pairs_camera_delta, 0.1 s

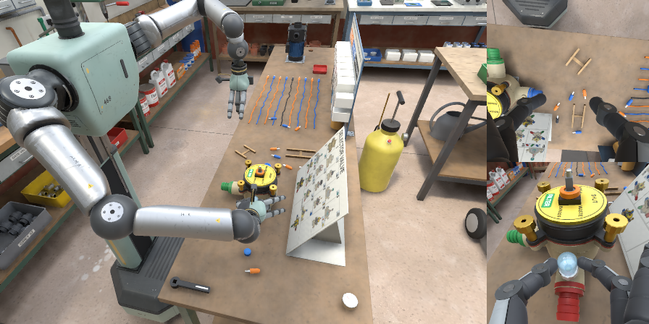R 40 139 973, 14 -18 97, 99 5 -13, 23, tips 0 -21 145, 23 99 133, 0 19 146, -23 100 131. L -8 -233 1146, 5 75 65, 23 -65 73, 57, tips 0 38 145, 23 -103 129, 0 -36 147, -23 -103 129. Base. Camera 857, -5 -76 -65

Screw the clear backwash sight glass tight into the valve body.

R: position x=-2 y=+0 z=+0 rotation rx=+0.7 ry=+10.1 rz=+8.2 grip=-18 thumb thumb_x=+0 thumb_y=+10 thumb_z=-3 index index_x=+0 index_y=-3 index_z=+2 middle middle_x=+0 middle_y=-14 middle_z=-5 ring ring_x=+0 ring_y=-4 ring_z=+4 | L: position x=-1 y=+0 z=-1 rotation rx=+0.1 ry=+0.0 rz=-0.1 grip=+1 thumb thumb_x=+0 thumb_y=+0 thumb_z=+0 index index_x=+0 index_y=+0 index_z=+0 middle middle_x=+0 middle_y=+0 middle_z=+0 ring ring_x=+0 ring_y=+0 ring_z=+1 | base forward=+0 left=+0 turn_left=+0.0
